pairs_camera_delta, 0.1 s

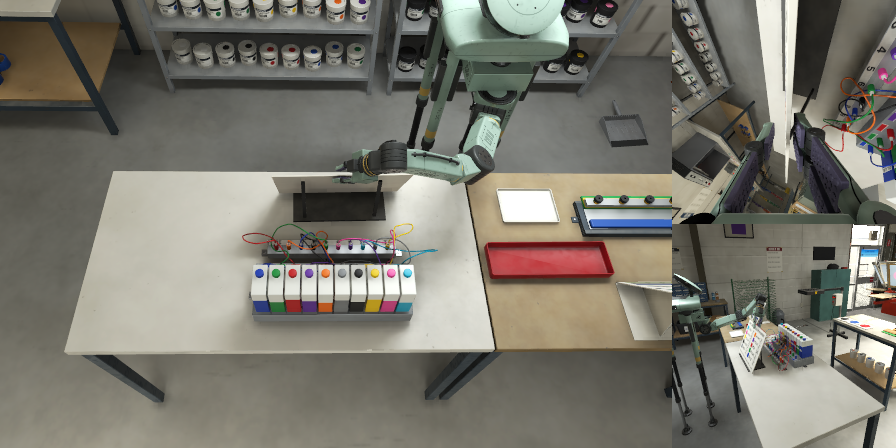R 16 -147 1433, -53 8 84, 1 100 -9, 24. Base. Camera 1434, 3 -51 -86

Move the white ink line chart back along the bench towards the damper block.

position x=+1 y=-4 z=-32 rotation rx=-0.1 ry=+0.0 rz=+0.0 | base forward=+0 left=+0 turn_left=+0.0
